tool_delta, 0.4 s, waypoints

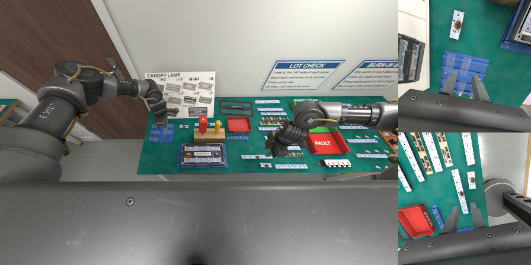R 349 642 241, 0 100 0, 1 0 -100, 27. L -205 701 429, 0 100 0, -1 0 -100, 34. Base. Camera 783, 0 88 48, 100 0 0

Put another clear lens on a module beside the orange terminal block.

R500500500 L500502560500500503500 B500500500
